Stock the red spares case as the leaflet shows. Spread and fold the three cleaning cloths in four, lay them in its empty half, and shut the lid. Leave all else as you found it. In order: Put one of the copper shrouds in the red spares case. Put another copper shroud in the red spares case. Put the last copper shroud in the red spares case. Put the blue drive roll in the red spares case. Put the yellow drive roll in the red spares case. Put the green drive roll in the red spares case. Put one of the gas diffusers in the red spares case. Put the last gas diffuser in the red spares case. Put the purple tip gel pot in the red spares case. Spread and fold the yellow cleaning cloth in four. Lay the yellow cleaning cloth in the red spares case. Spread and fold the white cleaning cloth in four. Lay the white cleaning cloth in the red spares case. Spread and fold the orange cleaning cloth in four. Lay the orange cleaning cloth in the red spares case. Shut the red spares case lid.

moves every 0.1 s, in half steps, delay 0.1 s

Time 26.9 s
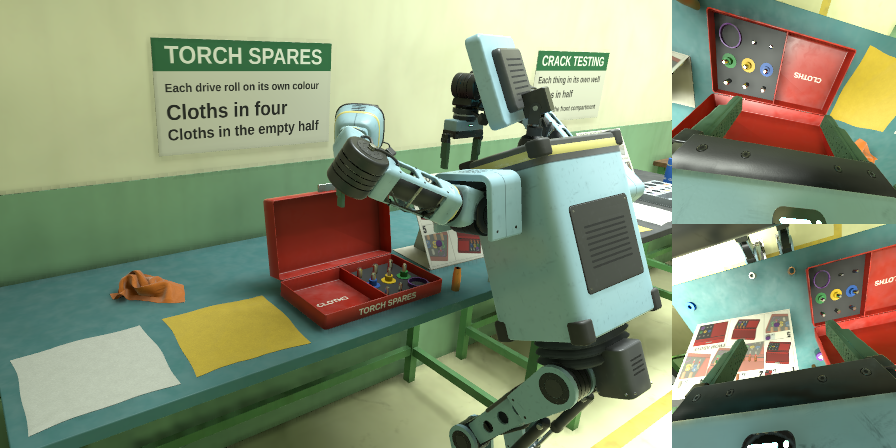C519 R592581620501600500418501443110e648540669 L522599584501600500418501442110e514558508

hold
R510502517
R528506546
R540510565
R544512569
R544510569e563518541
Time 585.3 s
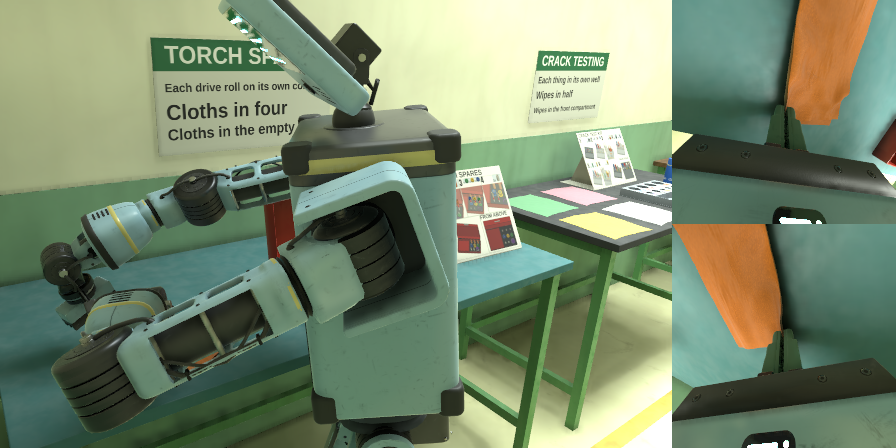C519 R381663517528592528445539426002e431582529 L426662483507590543555461573002e437596386

hold
R500500498500502500519 L500500498500500500519
hold
R498500500
L498498500
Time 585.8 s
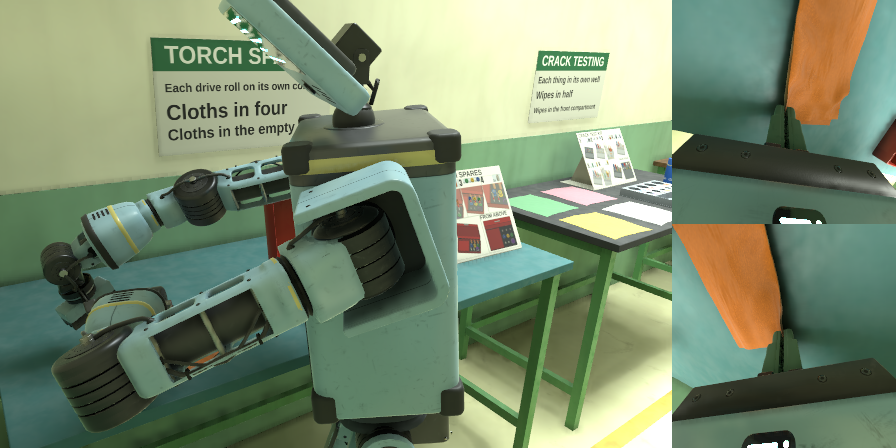C519 R381663517528592528444539427002e431582529 L426662483506590543555461574002e437596386

R499498496 L497498497498502500500
R494498492498500501500 L494498492498500501500
R489498487495500503500 L491500488495500503500
R488500483495500503500 L488500483495500503500
R488496483493500504500 L488496483493500504500
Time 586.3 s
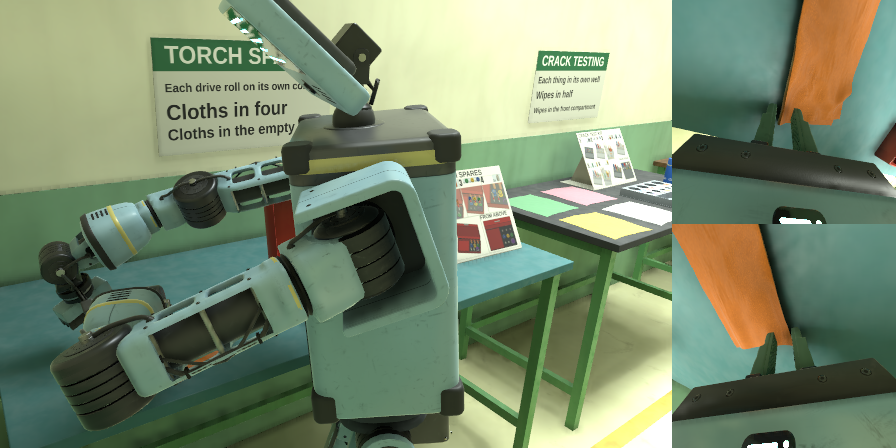C519 R380663516527592527444538426021e431583527 L425662482506591542556462574021e437595385

R491484488490500508500 L491482488490500508500
R493468494487500511500 L494468492487500511500
R498454501479500510500 L498454501482500514500
R504444507471502510500 L504444507478500515500e473450537
R506452508476502507500 L506454510480500514500
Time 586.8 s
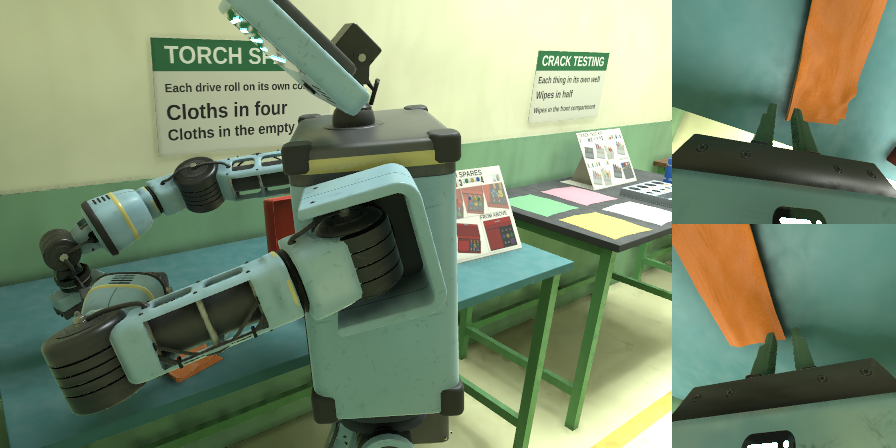C519 R377657513520597516442525423021e430575538 L422656479498595531559476577021e434589387

L503478505
R502498499496500499500
hold
R498498500500500500534 L500500500500500500529
R502496511500492502500 L499498504500492498500
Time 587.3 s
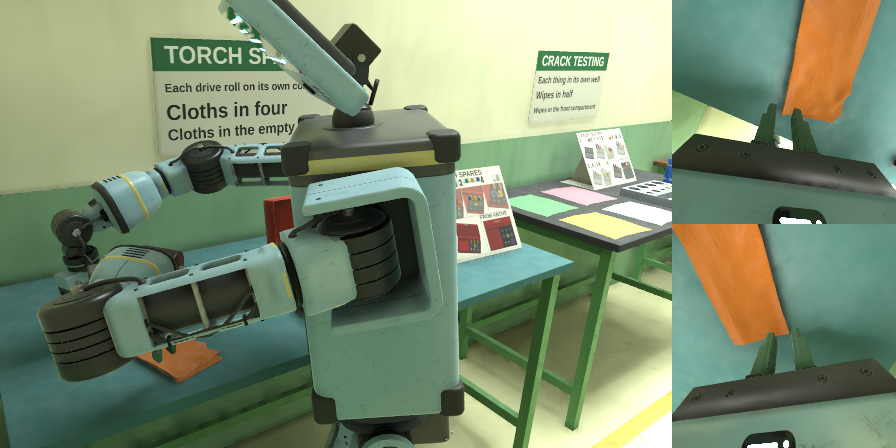C519 R378651513517598504440514421021e430570550 L423650479492597523560486579021e431583391

R507492524499480504500e505480530 L493496504499480494500
R509488533497472505500e508474543 L489494504500474492500
R511488533497470505500 L489494504498472491500
R508488535497470505500 L489494504498472491500
R509488533497468505500 L489494504498472491500
